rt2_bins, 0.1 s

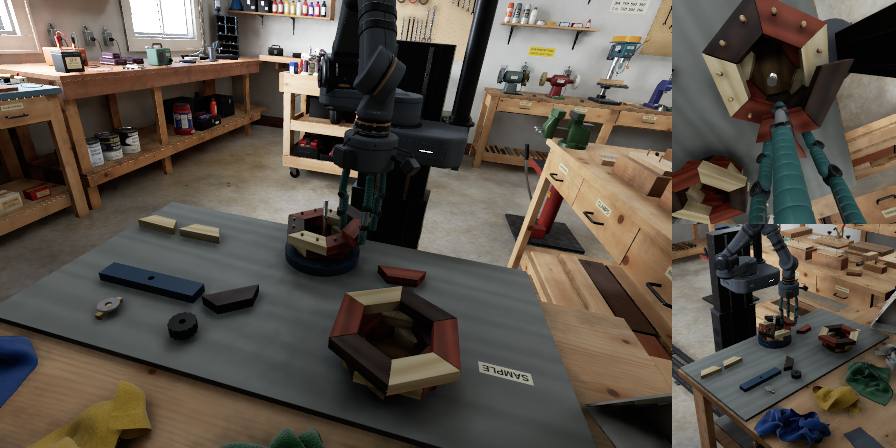R 418 20 110, 1 0 -100, -91 -41 0, 61. Base. Camera 1058 161 459, -85 -26 -47, -33 94 8

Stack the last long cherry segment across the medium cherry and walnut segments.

0 128 128 131 128 128 128 120 128 128 128
